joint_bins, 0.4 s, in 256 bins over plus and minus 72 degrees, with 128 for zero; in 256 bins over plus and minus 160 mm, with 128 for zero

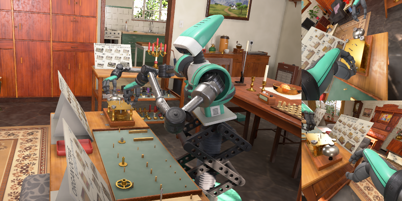R joints 62 68 -44 82 129 -61 -42, 580 -294 97, -5 52 -85, 72 61 32, 37, tips 15 21 124, 24 73 126, 6 73 125, -10 41 66, -21 40 59. L joints 68 35 -46 127 55 -91 29, 465 28 133, 0 0 -100, -76 66 0, 17, tips 14 -32 124, 24 -64 125, 6 -64 125, -10 -43 55, -22 -41 51. Torso joints 134. Base. Camera 603 1579 595, -15 -95 -27, -99 13 8

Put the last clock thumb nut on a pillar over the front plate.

128 128 128 128 128 128 128 97 128 128 128 128 128 128 128 128 128 128 128 128 128 128 128 127 128 127 129 125 129 128 7 128 128 128 128 128 128 128 128 128 128 128 128 128 128 128 128 128 128 128
